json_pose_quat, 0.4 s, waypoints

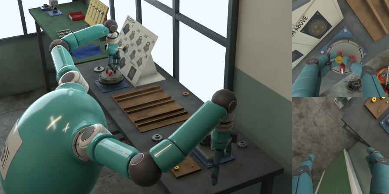R 430 -475 225, 0 1 -100, 65 76 1, 126, tips 0 -75 146, 12 74 147, -12 74 147. L 375 629 102, 0 0 -100, -63 -78 0, 7, tips 0 12 144, 12 -13 146, -12 -10 146. Base. Camera -108 -1412 1070, 27 83 -49, 94 -33 -4
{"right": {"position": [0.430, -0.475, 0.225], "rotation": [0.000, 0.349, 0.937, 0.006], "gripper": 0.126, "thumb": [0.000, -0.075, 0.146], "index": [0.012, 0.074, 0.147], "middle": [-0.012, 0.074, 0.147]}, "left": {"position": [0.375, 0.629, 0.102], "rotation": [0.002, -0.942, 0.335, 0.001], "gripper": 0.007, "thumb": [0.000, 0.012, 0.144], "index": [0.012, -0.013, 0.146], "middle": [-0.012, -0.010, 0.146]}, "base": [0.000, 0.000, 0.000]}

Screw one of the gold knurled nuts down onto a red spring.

{"left": {"position": [0.374, 0.630, 0.102], "rotation": [0.002, -0.872, 0.490, 0.001], "gripper": 0.000, "thumb": [0.000, -0.008, 0.134], "index": [0.012, 0.006, 0.137], "middle": [-0.012, 0.005, 0.139]}}
